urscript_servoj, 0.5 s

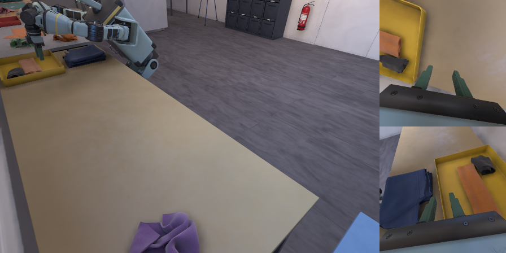R joints 137 51 -86 96 -48 67 -47, 547 -141 190, 1 74 -67, 100 -1 0, 32. L joints 142 41 -88 71 -83 98 -144, 639 308 177, 14 -7 -99, -8 99 -8, 49. Torso joints 277. Base. Camera 741 1817 626, -50 -61 -61, -78 63 0
servoj([2.3827, 0.8831, -1.4992, 1.6672, -0.8402, 1.1684, -0.8138]) # right
rq_move(182) # right
servoj([2.4753, 0.7186, -1.5323, 1.2350, -1.4460, 1.7054, -2.5163]) # left
rq_move(141) # left
set_torso([0.277])
set_base([0.000, 0.000, 0.0000])

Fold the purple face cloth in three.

servoj([2.3836, 0.8834, -1.4992, 1.6691, -0.8407, 1.1678, -0.8123]) # right
servoj([2.4757, 0.7203, -1.5319, 1.2373, -1.4457, 1.7055, -2.5156]) # left
set_base([-0.001, 0.035, 0.0003])
